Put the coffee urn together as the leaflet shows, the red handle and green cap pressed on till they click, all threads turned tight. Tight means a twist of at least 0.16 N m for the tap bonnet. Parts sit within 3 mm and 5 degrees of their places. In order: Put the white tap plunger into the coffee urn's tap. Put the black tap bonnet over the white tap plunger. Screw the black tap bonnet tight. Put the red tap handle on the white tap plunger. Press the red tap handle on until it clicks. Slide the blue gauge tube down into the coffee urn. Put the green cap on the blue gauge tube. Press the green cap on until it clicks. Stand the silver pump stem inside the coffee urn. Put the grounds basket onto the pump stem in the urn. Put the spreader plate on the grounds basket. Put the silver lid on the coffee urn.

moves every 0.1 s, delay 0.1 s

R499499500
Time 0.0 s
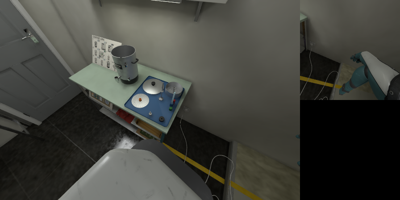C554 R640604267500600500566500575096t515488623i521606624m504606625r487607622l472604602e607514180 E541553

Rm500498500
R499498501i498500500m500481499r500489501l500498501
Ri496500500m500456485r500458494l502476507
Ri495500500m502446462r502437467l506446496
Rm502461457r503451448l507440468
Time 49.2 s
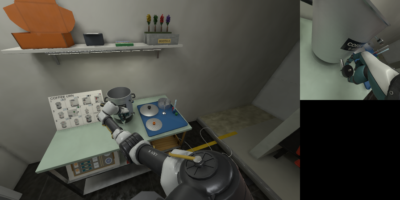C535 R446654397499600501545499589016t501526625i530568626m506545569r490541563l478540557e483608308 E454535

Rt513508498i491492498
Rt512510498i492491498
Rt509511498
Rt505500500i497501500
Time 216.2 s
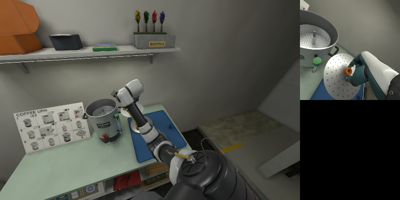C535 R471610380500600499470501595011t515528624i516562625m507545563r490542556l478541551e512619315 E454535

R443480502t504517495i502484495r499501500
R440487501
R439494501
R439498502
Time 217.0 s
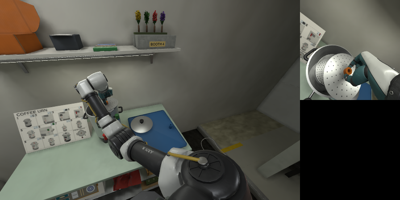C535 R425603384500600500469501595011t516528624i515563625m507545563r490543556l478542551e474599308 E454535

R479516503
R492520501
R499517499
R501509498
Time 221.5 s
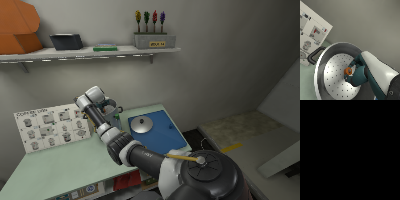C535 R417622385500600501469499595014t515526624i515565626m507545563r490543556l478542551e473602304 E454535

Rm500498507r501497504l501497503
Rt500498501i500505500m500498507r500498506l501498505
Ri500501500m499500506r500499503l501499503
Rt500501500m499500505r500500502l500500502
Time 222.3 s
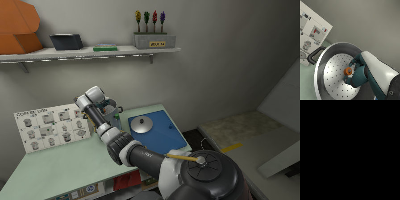C535 R418622385500600501469499595022t515521624i515573626m506543573r490540564l478539557e473602304 E454535

R500496498
R500485498l500500501
R500473498
R500462498
R503460499t500494500i500506500
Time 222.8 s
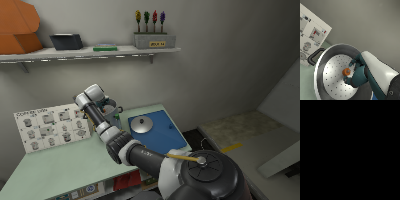C535 R418619385500600501469499595022t515521624i515573626m506543574r490540566l479539559e472600304 E454535

R513466503
R526476508
R541486513
R552492517
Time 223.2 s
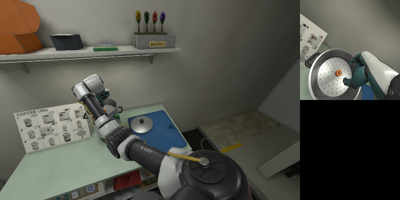C535 R420606386500600501469499595030t515516624i515578626m506543574r490540566l479539559e472596308 E454535

R557502517
R556512517
R551525515
R545534514
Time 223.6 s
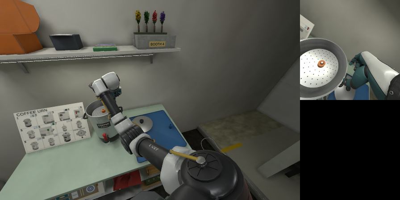C535 R442606393499600501469499595031t515515624i515579626m506543574r490540566l479539559e485603315 E454535

R539542512
R535547510
R531550509
R528552509
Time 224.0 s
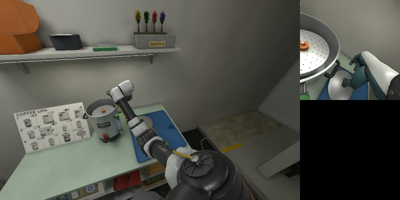C535 R456619398500600501469499595031t515515624i515579626m506543574r490540566l479539559e502613317 E454535

R527552509500500499500
R527553509
R527552510
R528552510
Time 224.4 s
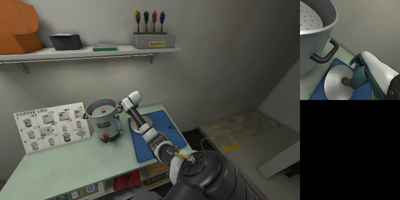C535 R468642403501600500469500595031t515515624i515579626m506543574r490540566l479539559e514620315 E454535

R529548511
R528544510500501500500
R522534508
R515523505
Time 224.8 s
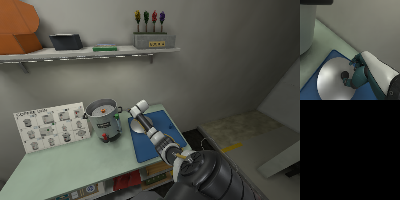C535 R479661407501600500469500595031t515515624i515579626m506543574r490540566l479539559e523623313 E454535

R508510502
hold
hold
hold
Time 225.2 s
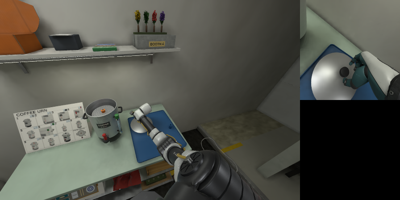C535 R483668409501600500470500595031t515515624i515579626m506543574r490540566l479539559e525623313 E454535

hold
hold
R499498498
hold
R499497499
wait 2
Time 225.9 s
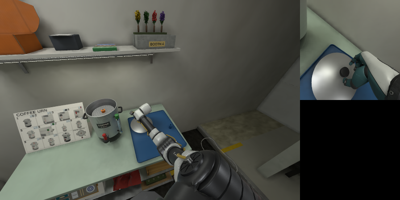C535 R483668409501600500470500595031t515515624i515579626m506543574r490540566l479539559e525623313 E454535

hold
R500506498
R499513498
R499517498
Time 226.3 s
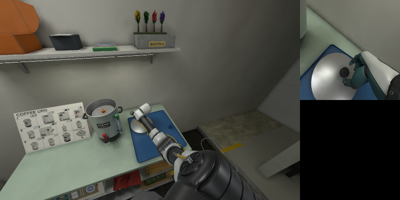C535 R482669409501600500470500595031t515515624i515579626m506543574r490540566l479539559e525623313 E454535

R499513499
R500507499
R501502498
hold
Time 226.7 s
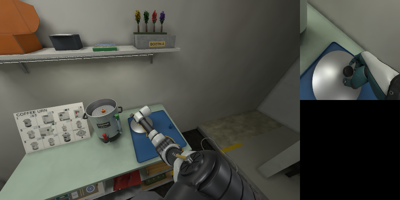C535 R482674409501600500470500595031t515515624i515579626m506543574r490540566l479539559e523623313 E454535

Rt500506500i500495500
R500498499
Rt500505500i500495500
Rt500504500i500494500
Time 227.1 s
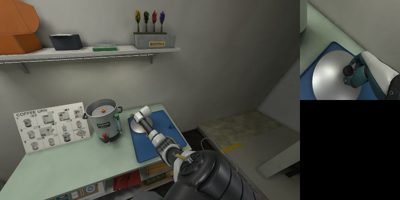C535 R482674409501600500470500595024t515520624i515575626m506543574r490540566l479539559e523623313 E454535

Rt500503500i500494500
Rt500503500i500494500
Ri500495499
Rt500511498i501488497m500500498r500500498l500501498
Rt501519495i502480494m500500497r500500497l501500497
Rt502521494i503479494m500500497r500500497l501501497
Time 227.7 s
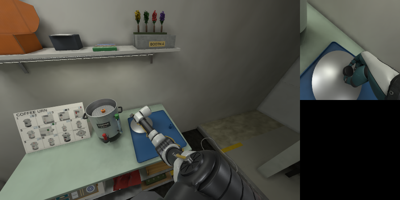C535 R482674409501600500470500595019t515522624i515570626m506543573r490540566l479539559e523623313 E454535

Rt502522494i503478494m500500497r500500497l501501498
Ri503478493m500500497r500500497l500500498
Rm500500497r500500497l500500498
Rm500500497r500500497l500500498
